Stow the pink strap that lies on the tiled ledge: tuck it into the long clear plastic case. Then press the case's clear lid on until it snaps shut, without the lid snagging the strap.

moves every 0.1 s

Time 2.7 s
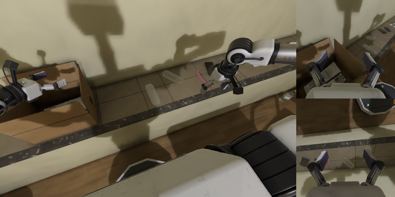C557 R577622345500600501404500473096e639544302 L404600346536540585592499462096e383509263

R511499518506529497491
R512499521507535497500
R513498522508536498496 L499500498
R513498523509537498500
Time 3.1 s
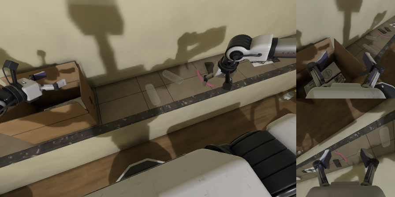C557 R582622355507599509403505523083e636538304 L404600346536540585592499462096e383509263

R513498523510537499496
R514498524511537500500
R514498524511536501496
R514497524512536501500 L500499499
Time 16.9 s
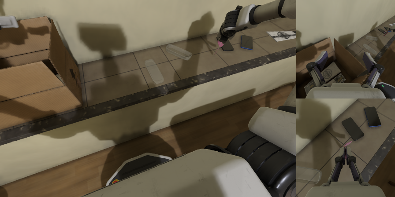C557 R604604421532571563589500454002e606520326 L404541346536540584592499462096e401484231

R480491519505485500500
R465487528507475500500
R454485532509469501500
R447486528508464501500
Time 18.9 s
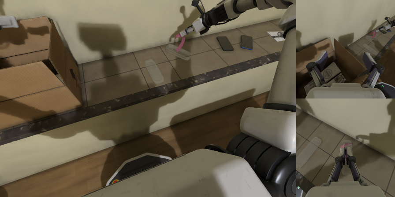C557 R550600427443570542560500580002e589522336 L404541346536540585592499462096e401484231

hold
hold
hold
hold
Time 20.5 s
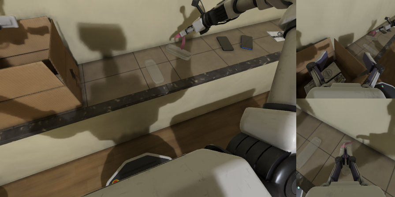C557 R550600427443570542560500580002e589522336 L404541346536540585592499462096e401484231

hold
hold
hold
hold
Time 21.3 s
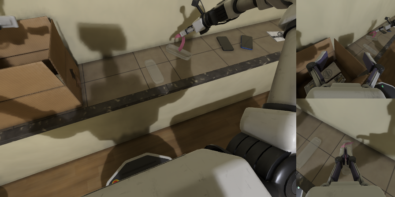C557 R550600427443570542560500580002e589522336 L404541346536540585592499462096e401484231

hold
hold
hold
hold
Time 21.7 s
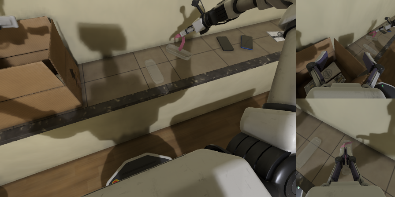C557 R550600427443570542560500580002e589522336 L404541346536540585592499462096e401484231

hold
hold
hold
hold
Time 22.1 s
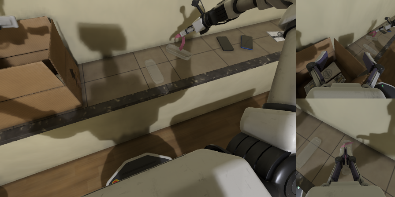C557 R550600427443570542560500580002e589522336 L404541346536540585592499462096e401484231

hold
hold
hold
hold
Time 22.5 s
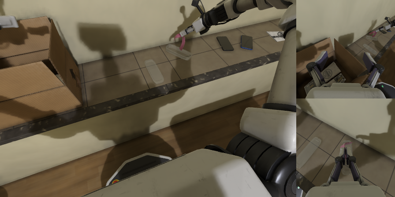C557 R550600427443570542560500580002e589522336 L404541346536540585592499462096e401484231

hold
hold
hold
hold
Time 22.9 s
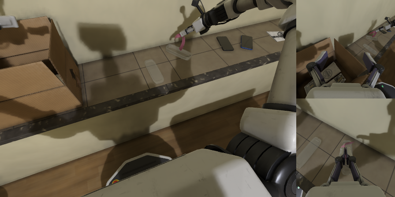C557 R550600427443570542560500580002e589522336 L404541346536540585592499462096e401484231

hold
R500501498500496500500
R501503497500493500500
R501505496500491500500
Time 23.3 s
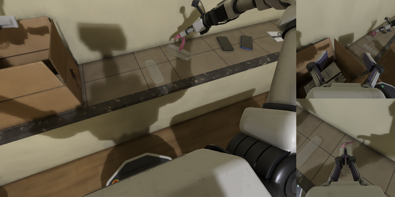C557 R550601426441570540556500583002e589523337 L404541346536540585592499462096e401484231

R501505496500491500500
R501505496500491500500
R501505497500491500500
R501506497500491500500
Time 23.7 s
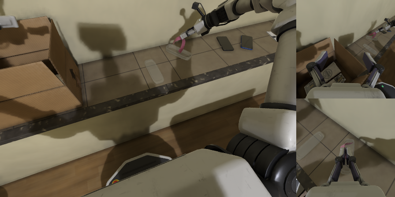C557 R550603425437570533547500588002e589526339 L404541346536540585592499462096e401484231

R500507497500490500500
R500510497500490500500
R500512497500490500500
R501515497500491500500
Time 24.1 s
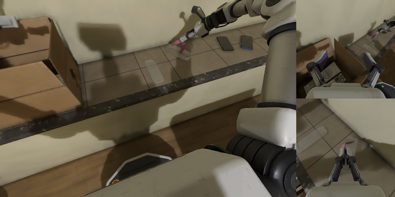C557 R551607425434571524535500594002e587532342 L404541346536540585592499462096e401484231

R501517497500493500500
R503520497
R504521497500501500500
R506520496500507500500
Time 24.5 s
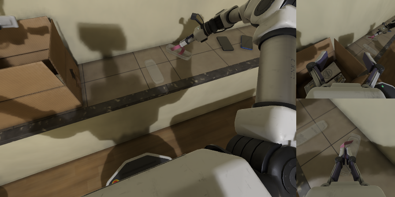C557 R552616424432571519528501596002e586537345 L404541346536540584592499462096e401484231

R506517496500511500500
R507515497500513500500
R507514497500514499500
R506514497501514499500
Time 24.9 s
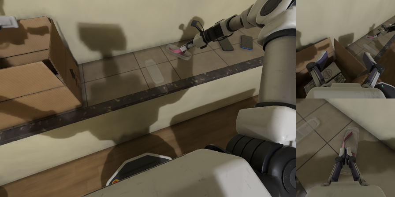C557 R554623423436571530543501590002e590537343 L404541346536540584592499462096e401484231

R505514497501513499500
R504512498500512500500
R503510498500510500500
R502506498500506500500
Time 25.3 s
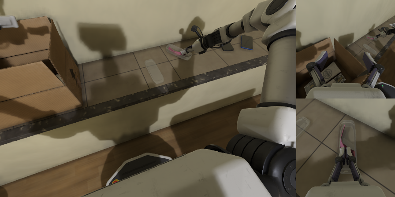C557 R556628422442571540557500582002e592536342 L404541346536540584592499462096e401484231

hold
hold
hold
hold
R500499500500501500513
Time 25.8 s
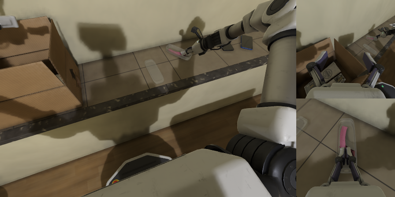C557 R556629422443571541559500581002e592536342 L404541346536540584592499462096e401484231

hold
hold
hold
R499493499500500500503
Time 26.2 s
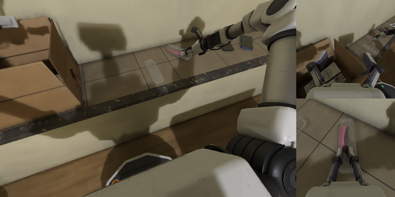C557 R557629422443571542560501580015e592536342 L404541346536540584592499462096e401484231

R499484499
R496476501500500500540
R491473505
R487477508500499499540
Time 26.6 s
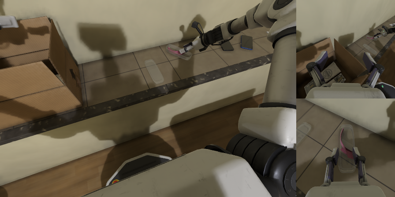C557 R555622423443571542560501580054e592532341 L404541346536540585592499462096e401484231

R486483509500499499535
R489490507500500500500
R494494503
hold
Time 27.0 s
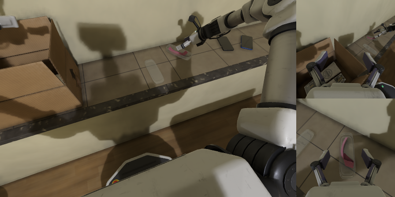C557 R551617426443571541559501581089e588530341 L404541346536540584592499462096e401484231

hold
hold
R500499499
R498499498
R486496497499501500500
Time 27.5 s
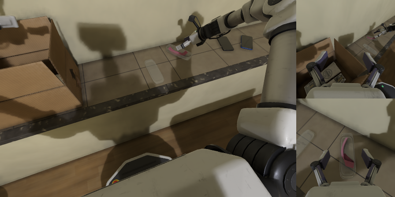C557 R550617426443571541559501580088e588530341 L404541346536540584592499462096e401484231

R471493494498503501500
R453491489496505501500
R442491482495507501500
R437492474493509499500
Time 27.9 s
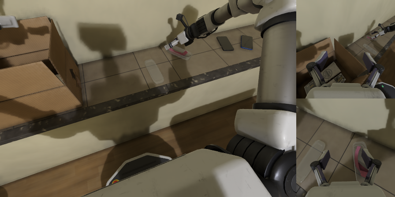C557 R531614421446573542565506575089e577524341 L404541346536540584592499462096e401484231

R438495467492512498500
R443500458491514495500
R451505451491515492500
R465509448491516490500
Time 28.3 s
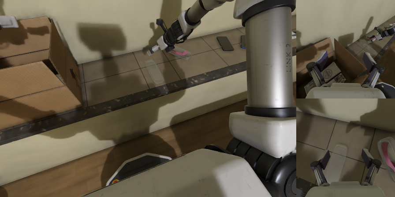C557 R510615405461582542580508560089e553512336 L404541346536540584592499462096e402484231

R478511448493517489500
R491511457495514490500
R499509468497510492500
R503506482498505495500
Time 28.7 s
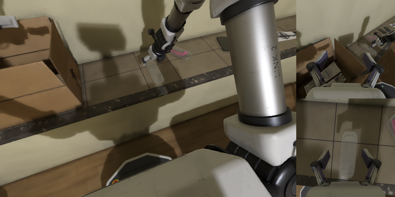C557 R507618391479588542590500544088e534505326 L404541346536540585592499462096e402484231

hold
hold
hold
hold
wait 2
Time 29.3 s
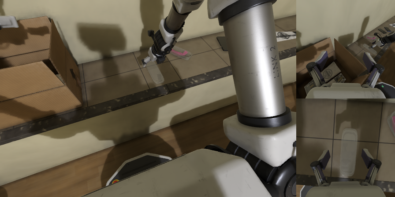C557 R507619390480589542590499544089e532505325 L404541346536540585592499462096e401484231

R501501499
hold
hold
hold
R501503499
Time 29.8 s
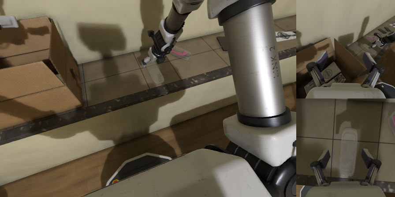C557 R507619390480589542590499544089e532505326 L404541346536540585592499462096e401484231

R502506499
R502509499500500501500
R503510499500500501497
R503510498
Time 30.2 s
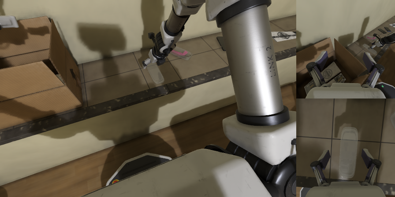C557 R507623390480589541590500544086e533507328 L404541346536540585592499462096e401484231

R503510498
R503510499
R504511499
R503510499
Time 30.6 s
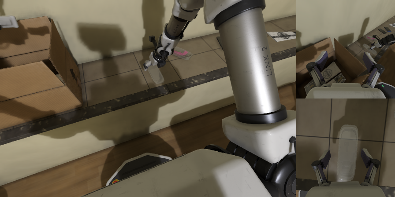C557 R508626390480589540590501544085e533510330 L404541346536540585592499462096e401484231

R502508499
R502505499
R502505499501500500497
R501506499
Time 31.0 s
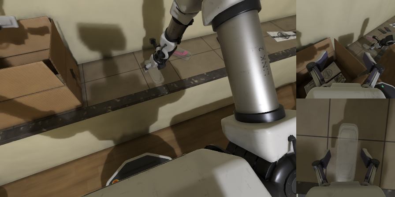C557 R509629390480589541590500544082e533512332 L404541346536540585592499462096e401484231

R501507499
R501507499
R501507499
R501505499
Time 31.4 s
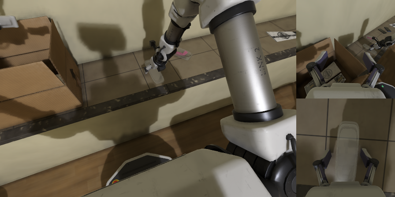C557 R509632390480589541590500544082e532514333 L404541346536540585592499462096e401484231

hold
hold
hold
R501500499500500500460
R501500499500500500460
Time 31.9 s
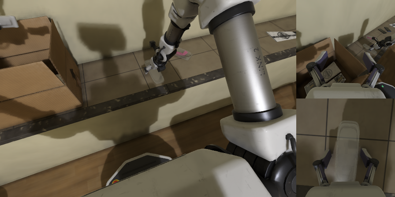C557 R509633390480589541590500544080e532514333 L404541346536540585592499462096e401484231

R501500499500500500460
R501499499500500500460
R501500500500500501490
R501500500500500501490
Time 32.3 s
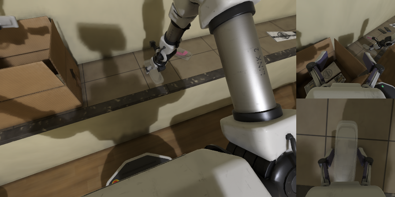C557 R509633390479589541590500544067e532514333 L404541346536540585592499462096e401484231

R501498499500500500490
R501494499
R501487499
R501481499
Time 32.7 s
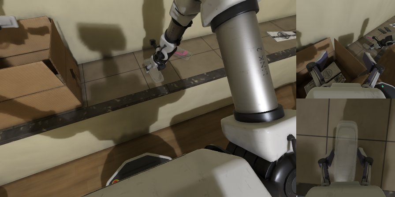C557 R509629390479589541590500544067e533513332 L404541346536540585592499462096e401484231

R501478499
R501479499
R501485499
hold
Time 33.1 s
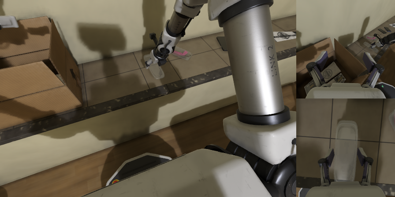C557 R509622390480589542590500544067e534507328 L404541346536540585592499462096e401484231

R501498499
R501500499500500500500
hold
hold
R502500500
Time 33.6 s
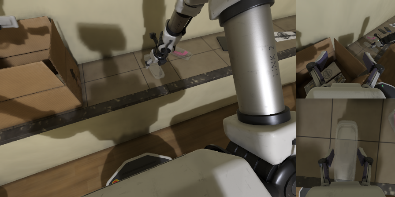C557 R509622390480589542590500544067e534507328 L404541346536540585592499462096e401484231

R503500501500499500500
R504500501
R504499502500499501500
R504499502
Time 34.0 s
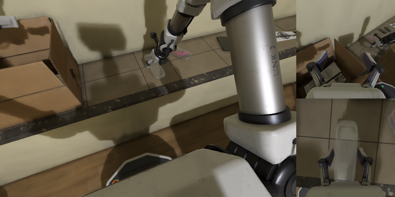C557 R510622391479589542589500545067e536507329 L404541346536540585592499462096e401484231

R504500502500499500500
R504500501
R504499501500498500500
R504499502
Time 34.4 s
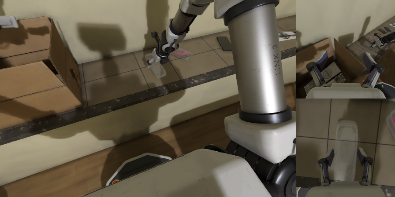C557 R511622392479588541589500546067e538507330 L404541346536540585592499462096e401484231

R504499502500498500500
R504500502
R503499502
R504500502499499500500
